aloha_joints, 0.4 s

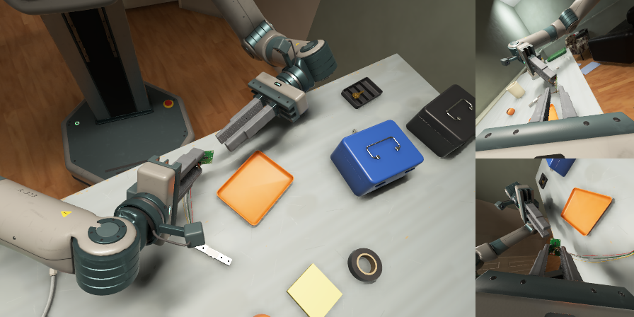R joints 74 1 -69 55 -58 91 -1, 571 167 95, -61 57 -55, 48 -28 -83, 29. L joints 9 33 12 116 -81 77 -69, 540 242 97, 37 -89 -25, -89 -26 -38, 22. Torso joints 610. Camera 834 110 621, -42 23 -88, 33 94 9
[0.157, 0.582, 0.215, 2.033, -1.413, 1.349, -1.201, 0.17, 1.285, 0.023, -1.210, 0.967, -1.019, 1.595, -0.012, 0.22, 0.610]

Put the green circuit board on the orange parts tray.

[0.231, 0.750, 0.170, 2.218, -1.673, 1.392, -0.850, 0.17, 1.318, 0.092, -1.281, 1.275, -1.260, 1.287, 0.164, 0.00, 0.610]
